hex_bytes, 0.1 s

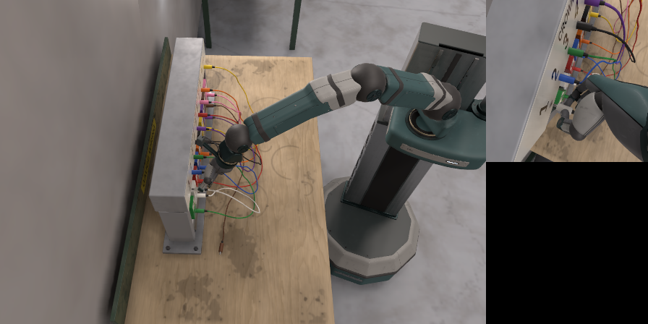R -129 1085 592, -54 55 -63, 5 77 64, 2, tips 17 34 107, 18 57 109, 7 45 62. Base. Camera 1340, 0 84 54, 100 0 0

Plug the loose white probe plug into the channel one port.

8068027F77F87FC811FFF800800800800800800800800800800800800
